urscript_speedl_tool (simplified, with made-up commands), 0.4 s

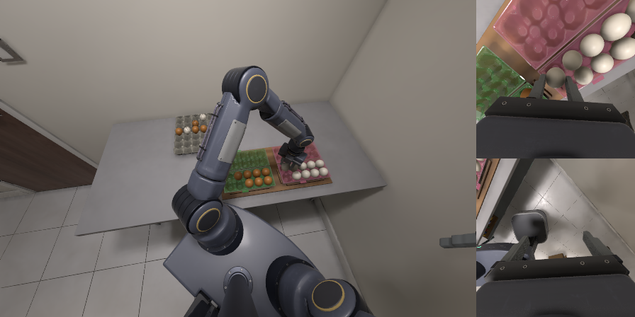R 528 411 -7, 0 100 0, 82 0 -57, 110. L 239 682 387, 0 100 0, 80 0 -59, 39. Base. Head 35 58. Camera 1567, 0 85 53, 100 0 0

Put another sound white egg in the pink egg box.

right: speedl(in_tool([0.000, 0.000, 0.000, 0.00, 0.00, 0.00]), a=5)
right: rq_move(0)
left: speedl(in_tool([0.002, 0.000, 0.043, 0.00, -0.01, 0.00]), a=5)
left: rq_move(155)
set_base([0.000, 0.000, 0.000])
set_head([0.00, 0.00])
